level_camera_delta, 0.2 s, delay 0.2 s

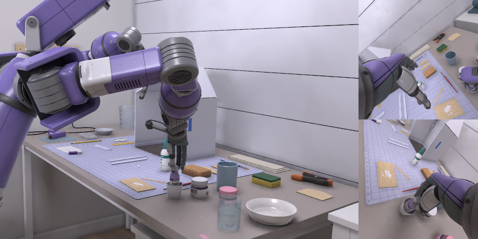R -7 374 1337, 0 100 0, 14 0 99, 15, tips 16 31 124, 21 61 125, 4 63 125, -12 56 122. L -81 147 1472, 0 100 0, -80 0 -60, 96, tips 15 12 123, 21 -106 124, 4 -106 125, -13 -107 122. Camera 482, 0 16 99, 100 -3 0

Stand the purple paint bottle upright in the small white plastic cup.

R501508500500500500485t501513496i499492498m500496499r500500500 L500500500
